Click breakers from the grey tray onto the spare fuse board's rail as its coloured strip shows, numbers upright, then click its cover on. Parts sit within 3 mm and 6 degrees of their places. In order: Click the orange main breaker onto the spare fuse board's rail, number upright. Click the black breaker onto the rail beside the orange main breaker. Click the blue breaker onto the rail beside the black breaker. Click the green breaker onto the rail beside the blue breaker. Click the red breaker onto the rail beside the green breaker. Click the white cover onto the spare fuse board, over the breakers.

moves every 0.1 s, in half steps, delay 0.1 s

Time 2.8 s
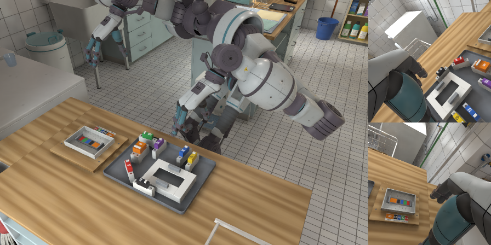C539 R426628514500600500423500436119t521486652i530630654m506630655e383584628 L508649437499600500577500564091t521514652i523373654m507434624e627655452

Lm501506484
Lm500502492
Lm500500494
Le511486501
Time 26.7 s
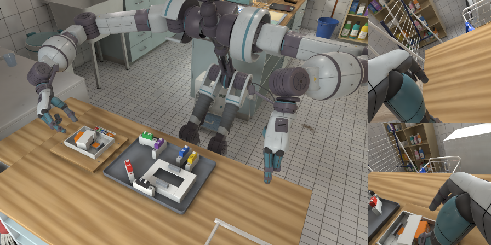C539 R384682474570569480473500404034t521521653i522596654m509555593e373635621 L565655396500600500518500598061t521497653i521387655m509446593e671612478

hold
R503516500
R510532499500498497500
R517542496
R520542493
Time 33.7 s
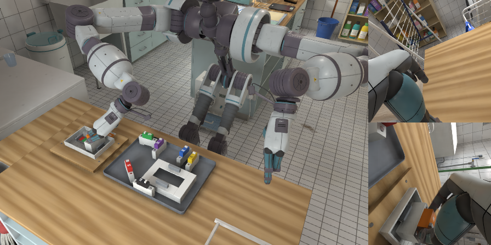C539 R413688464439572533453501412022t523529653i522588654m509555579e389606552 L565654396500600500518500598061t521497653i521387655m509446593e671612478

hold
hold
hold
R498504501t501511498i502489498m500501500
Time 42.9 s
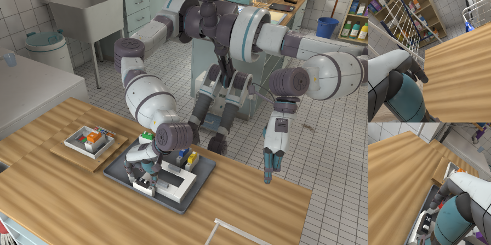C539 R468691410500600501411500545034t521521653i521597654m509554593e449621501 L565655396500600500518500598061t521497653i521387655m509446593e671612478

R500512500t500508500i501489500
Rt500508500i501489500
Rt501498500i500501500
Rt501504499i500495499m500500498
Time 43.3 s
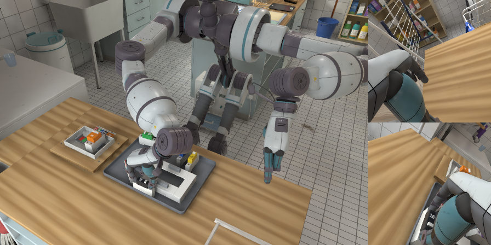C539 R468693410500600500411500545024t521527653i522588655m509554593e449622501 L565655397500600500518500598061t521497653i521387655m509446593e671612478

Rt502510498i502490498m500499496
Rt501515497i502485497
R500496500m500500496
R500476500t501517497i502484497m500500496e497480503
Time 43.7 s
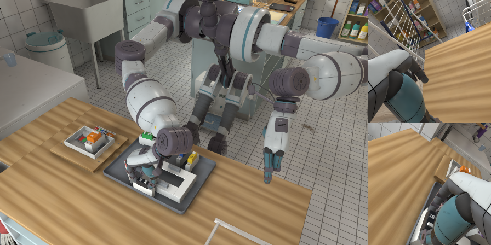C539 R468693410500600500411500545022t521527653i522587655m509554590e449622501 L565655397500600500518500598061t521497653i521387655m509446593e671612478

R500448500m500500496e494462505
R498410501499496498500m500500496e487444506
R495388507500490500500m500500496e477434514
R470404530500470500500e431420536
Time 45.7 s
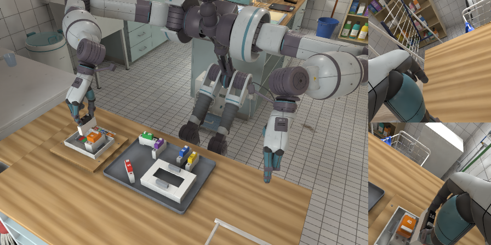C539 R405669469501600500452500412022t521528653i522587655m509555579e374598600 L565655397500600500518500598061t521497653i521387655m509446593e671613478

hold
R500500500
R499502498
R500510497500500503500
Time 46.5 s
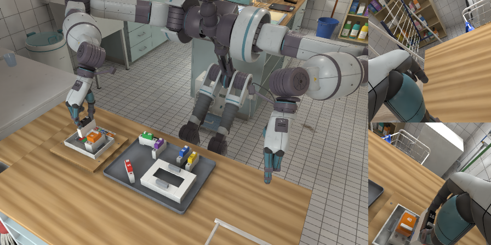C539 R405675469500600500452500412022t521528653i522587655m509555579e374601599 L565655396500600500518500598061t521497653i521387655m509446593e671613478

R500544500e499516490
R503536497e499514490
R503528497e499512493
R503528500e499512496
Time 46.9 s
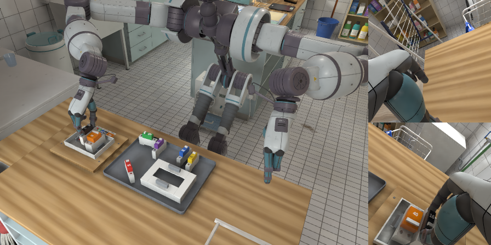C539 R405683469500600500452500412022t521528653i522587655m509555579e374603597 L565655396500600500518500598061t521497653i521387655m509446593e671612478

R501522502e501508494
R498520501
R500512500
hold
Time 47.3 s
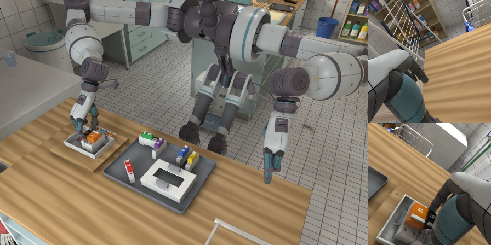C539 R405688469500600500452500412022t521528653i522587655m509555579e374606597 L565655396500600500518500598061t521497653i521387655m509446593e671613478

hold
R500504500
hold
R500506500
R500512500
R498516501
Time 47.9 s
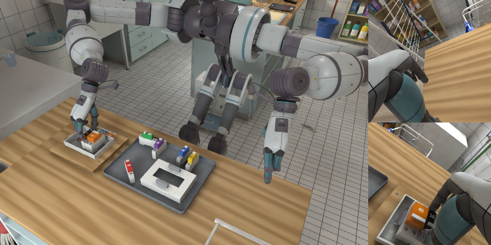C539 R405688469500600499452499412022t521528653i522587655m509555579e374606596 L565655397500600500518500598061t521497653i521387655m509446593e671613478

R498522501t502515497m500501500
R498526501
R498530501
R498532501
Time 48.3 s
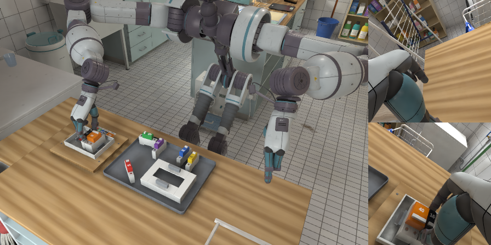C539 R405689468499600499452499412023t521528653i522587655m509556579e374607596 L565655397500600500518500598061t521497653i521387655m509446593e671612478

R498536501
R498536501
hold
R498530501
R498516501
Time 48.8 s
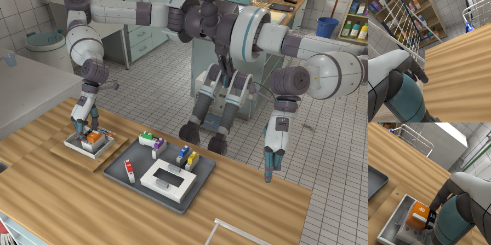C539 R405689468500600499452499412023t520528653i522587655m509556579e374607596 L565655397500600500518500598061t521497653i521387655m509446593e671613478

R498504501e498496501
R498496501e501492502
R498494501e501490502
R501494502
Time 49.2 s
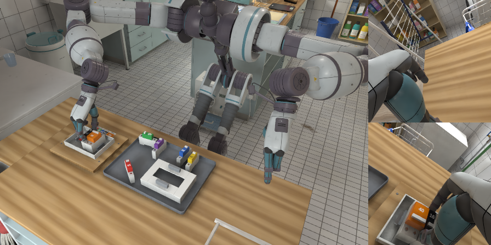C539 R405689468500600500452500412023t521527653i522587655m509556579e374606596 L565655396500600500518500598061t521497653i521387655m509446593e671612478

R501494502
hold
hold
R500498500t501509498i501491498
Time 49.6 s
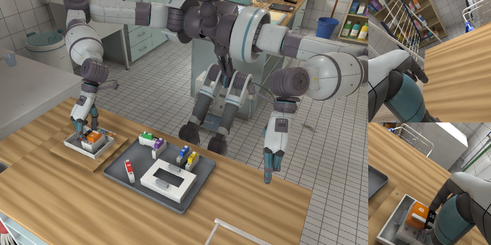C539 R405689469500600500452499412023t521528653i522587655m509556579e374606597 L565655396500600500518500598061t521497653i521387655m509446593e671613478

Rt500501500i500499500
R500492500t500499500i500501500
R500480500
R501454502t500499500i500501500
R510432499500502500500
R550436492t500496500i499505500m500499503e509464477
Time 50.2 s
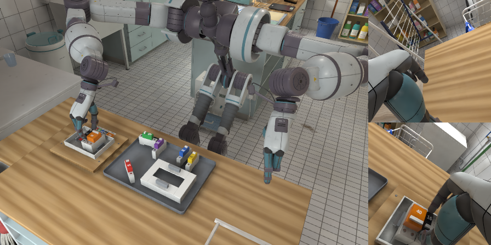C539 R405682469500600499452499412026t521526653i522589655m509556579e374603598 L565655396500600500518500598061t521497653i521387655m509446593e671613478

R594456482500502500500t500493500i499508500m500499507e515462446
R623480476500502500500t500490500i499510499m500500507e520474421
R630494475500504500500t501489500i500510499m500500508e524482410
R631502477503504500500t501488500i500510500m500500507e531482399
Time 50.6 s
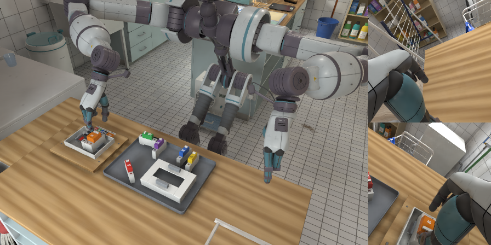C539 R425674465500600499450499413038t521518653i521598655m509555585e378597583 L565655397500600500518500598061t521497653i521387655m509446593e671613478

R631500477502504499500t500492500i500508500m500499506e540486391
R633500475500504500500e546486389
R634500477e554488387
R634500477500502500500e560486390
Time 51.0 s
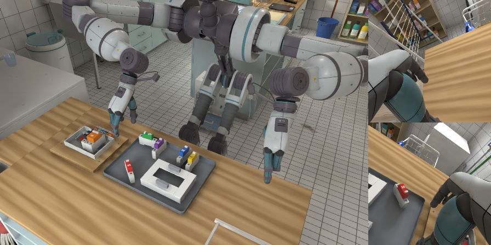C539 R452674460500600499447499415051t521509653i521607654m509554592e387594561 L565655397500600500518500598061t521497653i521387655m509446593e671612478

R631502477502504499500e570488390
R631502477m500500501e574496392
R631500477500504500500e584494394
R627508478e586500400
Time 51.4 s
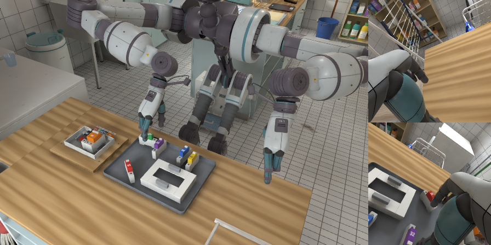C539 R480674455500600500446500416051t521509653i521607654m509554593e403592538 L565655396500600500518500598061t521497653i521387655m509446593e671613478

R617524481500502500500e584512410
R590526483500502500500e567516431
R556532490e545520454
R525520495
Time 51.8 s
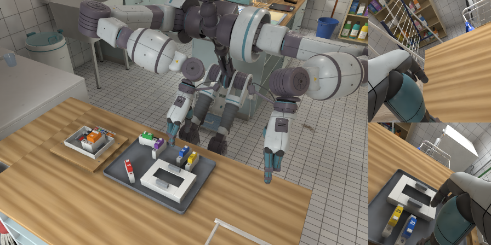C539 R502679452499600500444499417052t521509653i521607654m509554593e417595523 L565655396500600501518500598061t521497653i521387655m509446593e671613478

hold
hold
hold
R500522497499498498500t500502500i500498500
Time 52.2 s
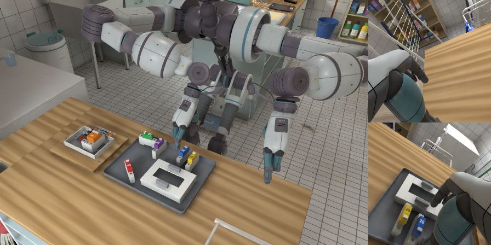C539 R503680451500600500444499417052t521509653i521607654m509554593e418595522 L565655397500600500518500598061t521497653i521387655m509446593e671613478

R498542494t500506500i500494500
R496554495502498499500t500509500i500491500e498530494
R497548497t500511500i500489500e504522492
R500536500t500511500i500489500
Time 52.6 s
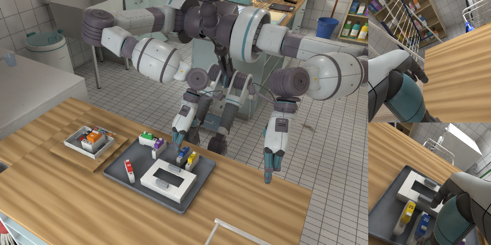C539 R503688450500600500445500417042t521515653i521600654m509554593e418601521 L565655396500600500518500598061t521497653i521387655m509446593e671613478

R501524502t500510500i501489500
R500510500t500509500i501489500
R500504500t500509500i501489500
Rt501505500i500502500
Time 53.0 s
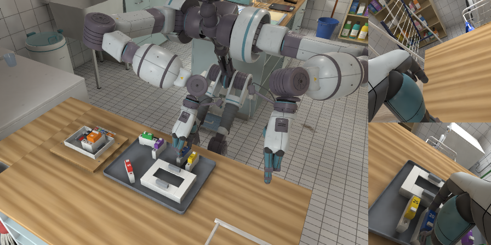C539 R503693450500600500445500417026t521525653i522589655m509554593e418603520 L565655397500600500518500598061t521497653i521387655m509446593e671613478

Rt501503499i501496499m500500499
Rt502509498i502490498m500499496
Rt501513497i502482496
R500496500i502484496m500500496
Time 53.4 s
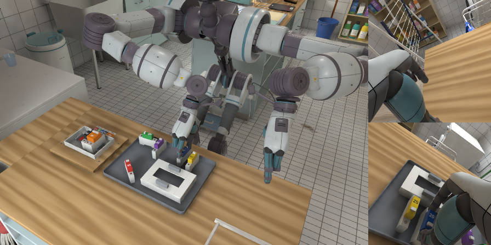C539 R503693451500600500445500417023t521527653i523587655m509554591e418603520 L565655397500600500518500598061t521497653i521387655m509446593e671613478

R500478500t501516497i502483497m500500496
R500452500i502484497m500500496
R500420500t501517497m500500496e496452514
R494400502m500500496e492438522
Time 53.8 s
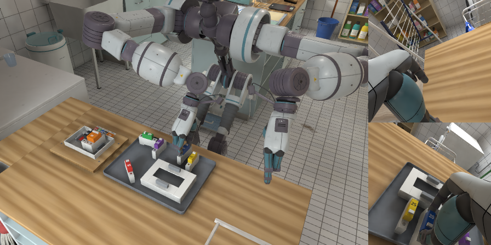C539 R503686450500600500445500417022t521527653i522586655m509554586e417598522 L565655396500600500518500598061t521497653i521387655m509446593e671613478

R467402507e472438541
R432426515500498500500m500500496e447458562
R397460520500498500500e426482580
R380486525500496500500e415502592
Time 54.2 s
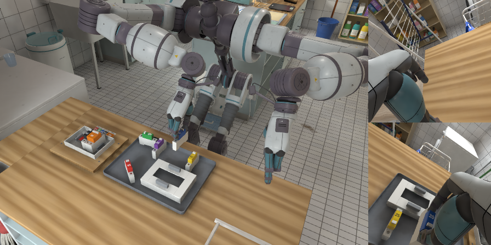C539 R494668452500600499445499416022t521527653i522586655m509554581e407589534 L565655396500600500518500598061t521497653i521387655m509446593e671613478

R373502525m500501498e414508600
R376500526500498500500e424506602
R378502526500498500500e431514602
R378498526500496500500e436516605
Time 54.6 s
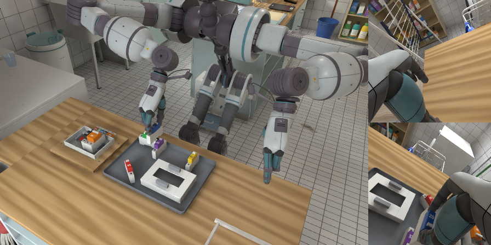C539 R468669458500600499447500415023t521527653i522586655m509555579e391591555 L565655397500600500518500598061t521497653i521387655m509446593e671613478

R376500526e445516603
R374504527501498502500e451516603
R374500524e456514604
R376500526500498500500e465516599
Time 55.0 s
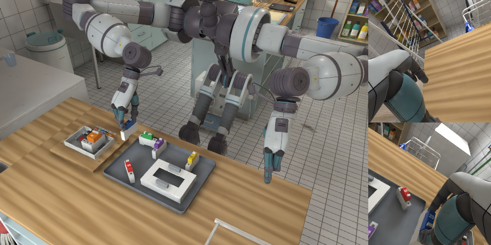C539 R442669463500600500449500414023t521527653i522586655m509555579e380595577 L565655397500600500518500598061t521497653i521387655m509446593e671613478

R377500527500496500500e471516597
R378500526e474518594
R383500525498498501500e481518583
R393500521e486516571
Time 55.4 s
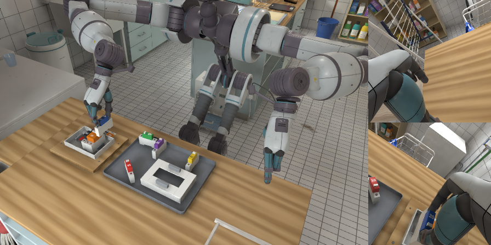C539 R417669468500600500451500413023t521527653i522586655m509555579e375598596 L565655397500600500518500598061t521497653i521387655m509446593e671613478

R418502517e491514552
R444500510500500500500e496508532
R473498505
hold
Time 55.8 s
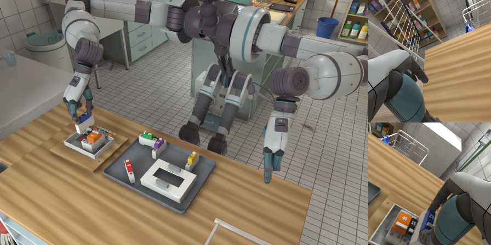C539 R402669471500600499451499413023t521527653i522586655m509555579e374600603 L565655397500600500518500598061t521497653i521387655m509446593e671613478

hold
hold
hold
hold
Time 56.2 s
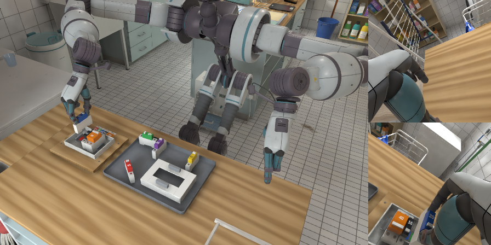C539 R400669471500600499451499413023t521527653i522586655m509555579e374600604 L565655397500600500518500598061t521497653i521387655m509446593e671613478

R502508499
R500516497500498500500
R500532497
R499544498
R500550500e498518494
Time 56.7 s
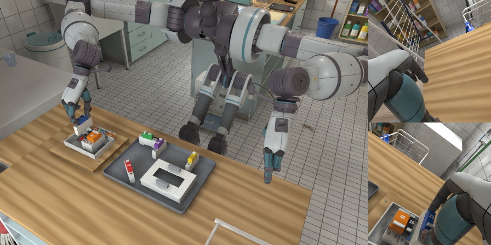C539 R401674471500600499452499412023t521527653i522586655m509555579e373603603 L565655397500600500518500598061t521497653i521387655m509446593e671613478

R500548500e499512493
R504538499t502517496m500501500
R504532499
R504524499
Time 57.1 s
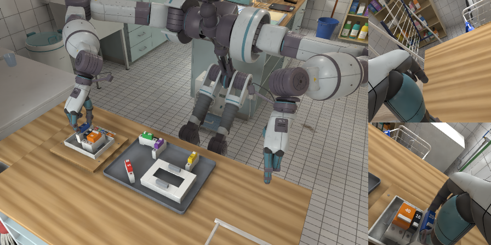C539 R401683471500600499452499412023t521527653i522586655m509555579e373606601 L565655396500600500518500598061t521497653i521387655m509446593e671613478

R500524500
R500520500
R500516500
R500510500
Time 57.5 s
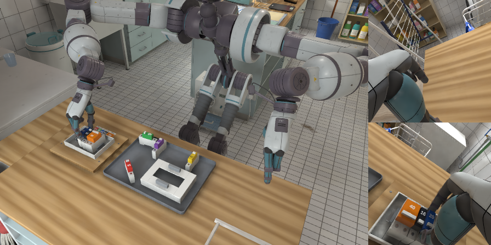C539 R401688471500600499452499412023t521527653i522586655m509556579e373608601 L565655397500600500518500598061t521497653i521387655m509446593e671613478

R500504500
hold
hold
R500508500
R500514500t503516497
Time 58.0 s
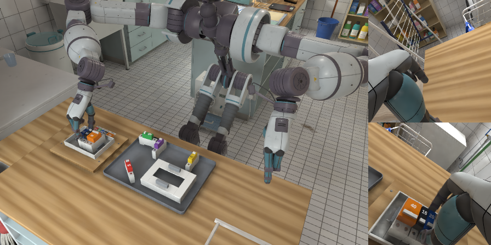C539 R401688471500600499452499412023t521527653i522586655m509556579e373608601 L565655397500600500518500598061t521497653i521387655m509446593e671613478

R500520500
R498524501
R498528501
R498532501t502516497
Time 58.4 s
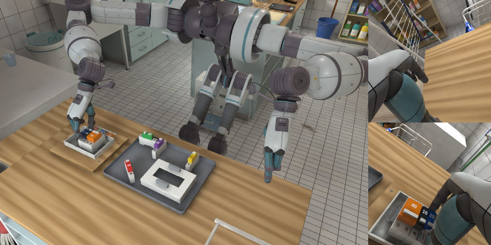C539 R401689471500600498452499412023t521527653i522586655m509556579e373609601 L565655397500600500518500598061t521497653i521387655m509446593e671613478

R498534501
R498536501
hold
R498534501
R498522501e500496497
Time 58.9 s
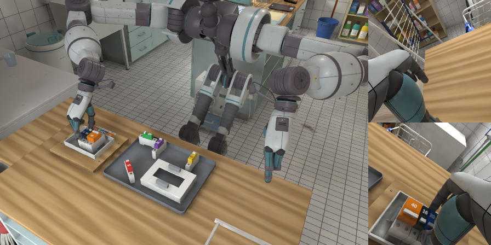C539 R401689471500600499452499412023t521527653i522586655m509556579e373609600 L565655397500600500518500598061t521497653i521387655m509446593e671613478

R501508502e502494499
R500500500e500496500
R501494502
R501494502
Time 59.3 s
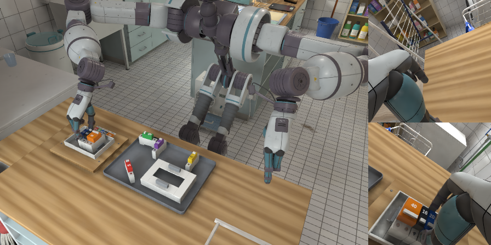C539 R401689471500600499452499412023t521527653i522586655m509556579e373608601 L565655396500600500518500598061t521497653i521387655m509446593e671613478

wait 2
R500498500t501512498i502487497
Rt500504499i500496499
R501492502t500499500i500501500
R501482502
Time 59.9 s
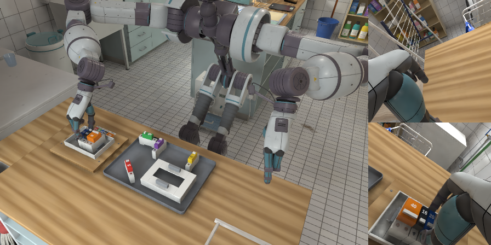C539 R401689471500600499452499412024t521526653i522587655m509556579e373608601 L565655396500600500518500598061t521497653i521387655m509446593e671613478

R501456502500498500500t500499500
R508436501500492500500t500499500i500501500e503472510 Le499500498
R535438502502470499500t500497500i499504500m500499502e503470510
R567454502502444499500t500494500i499507500m500499507e502480512
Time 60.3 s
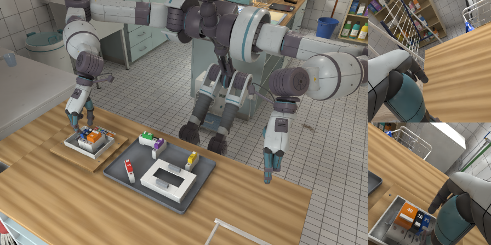C539 R402679471500600499456499410026t521525653i522588655m509556579e373603603 L565655397500600500518500598061t521497653i521387655m509446593e671613478

R585476502500430500500t500491500i499509499m500498509e501490507
R594492500500426500500t501489500i500510499m500499509e501496494
R598500502500426500500t501489500i500511500m499500507e502502480
R599500501502426499500t501491500i500510500e503504466
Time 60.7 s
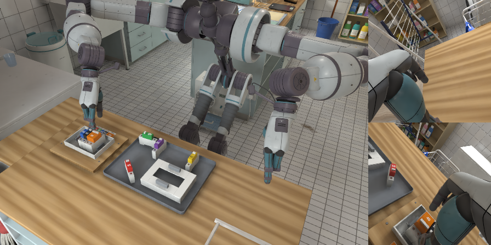C539 R420674471500600500504500400041t521515653i521599654m509554589e374602602 L565655397500600500518500598061t521497653i521387655m509446593e671613478

R598502502502426499500t500495500m500501503e502510462
R598504502500426497500e504516452
R598504502500426497500m500500501e508518441
R598506502502426499500
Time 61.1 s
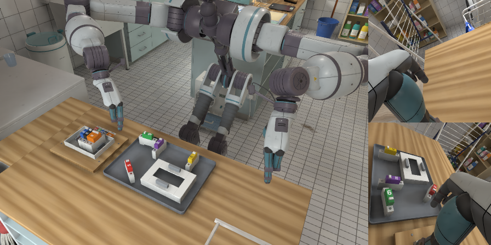C539 R440674472499600499554500416052t521509653i521607654m509555593e375604592 L565655397500600500518500598061t521497653i521387655m509446593e671613478

R598512502502426499500
R595522502502428499500
R574532501502446499500e519532427
R552532501502466499500
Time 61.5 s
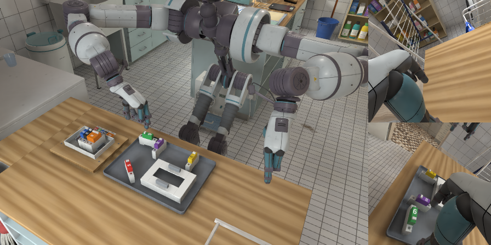C539 R460677472499600499588500453052t521509653i521607654m508554593e378611576 L565655397500600500518500598061t521497653i521387655m509446593e671613478

R527520501
R510512502502496499500
hold
hold
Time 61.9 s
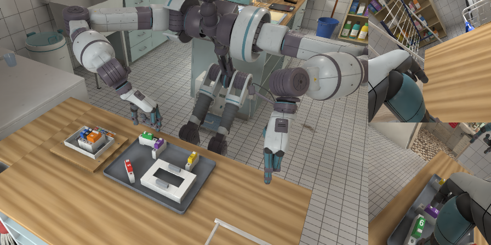C539 R465680472500600500593500462052t521509653i521607654m508554593e379612573 L565655397500600500518500598061t521497653i521387655m509446593e671612478

R501522502500498500500t500503500i500497500
R500542503499496498500t500506500i500494500
R500552503t500510500i500490500
R497546500t500511500i500489500e500518497
